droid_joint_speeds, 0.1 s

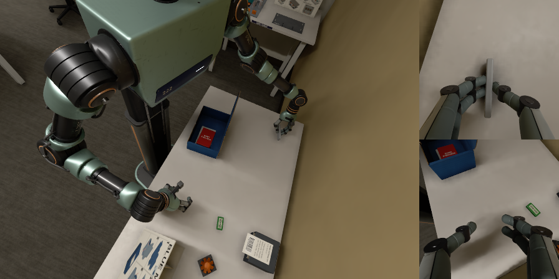R joints -26 23 121 50 -81 12, 302 -186 952, 9 52 -85, 100 -5 8, 44, tips 0 -31 145, 12 30 146, -12 30 147. L joints 10 36 53 54 -68 5, 442 495 833, 15 -23 -96, -84 -54 0, 6, tips 0 12 145, 12 -12 146, -12 -11 147. Torso joints 892. Base. Camera 428 -329 1753, -23 45 -86, 75 65 14

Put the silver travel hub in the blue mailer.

[0.00, 0.00, 0.00, 0.00, 0.00, 0.00, 0.66, 0.000, 0.000, 0.000, 0.000, 0.000, 0.000, 0.000, 0.000, 0.000, -0.25, 0.25, 0.64, 0.16, -0.26, 0.39, 1.00, 0.000, 0.000, 0.000, 0.000, 0.000, 0.000, 0.000, 0.000, 0.000, 0.000, 0.000, 0.000, 0.00]
